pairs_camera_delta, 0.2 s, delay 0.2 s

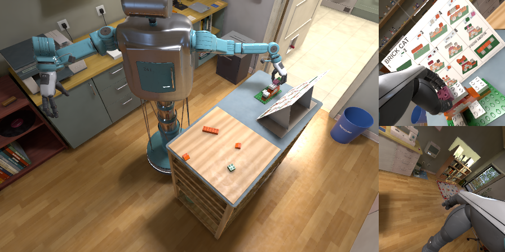R -524 -89 899, 1 60 80, -8 80 -60, 96, tips 15 -12 123, 21 106 124, 4 106 125. L 573 -290 1449, 1 61 80, -69 -57 44, 26, tips 15 -24 124, 23 -64 126, 7 -66 124. Base. Camera 1099, -1 -61 -80

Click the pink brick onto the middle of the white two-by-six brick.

R: position x=+1 y=+0 z=-1 rotation rx=+0.0 ry=-0.1 rz=+0.0 | L: position x=+0 y=+5 z=+7 rotation rx=+0.0 ry=-0.3 rz=+0.1 grip=-15 thumb thumb_x=+3 thumb_y=-26 thumb_z=-8 index index_x=-2 index_y=+14 index_z=-4 middle middle_x=-1 middle_y=+10 middle_z=-4 | base forward=+0 left=+0 turn_left=+0.0
